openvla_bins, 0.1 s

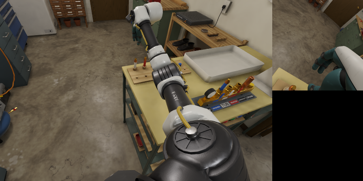R 6 -294 789, -9 63 77, -34 -75 57, 30, tips 15 24 124, 24 69 126, 6 69 125, -10 40 66, -21 39 60. Base. Head -50 44. Camera 605, 6 -68 -73

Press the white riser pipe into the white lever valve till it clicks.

127 137 138 128 128 128 82 128 128 128 128 128 128 128 128 128 128 128 128 128 128 128 128 128 128 128 128
